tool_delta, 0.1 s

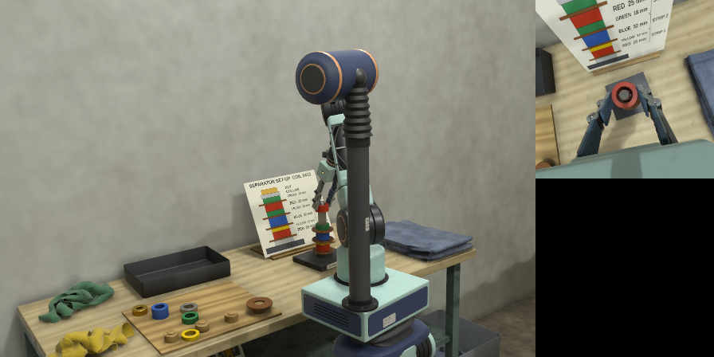R 180 576 2112, -23 90 36, 84 -1 55, 51. Base. Camera 1674, -1 22 98, 100 5 0

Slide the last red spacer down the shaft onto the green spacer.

R488499526500500500491 B500500500
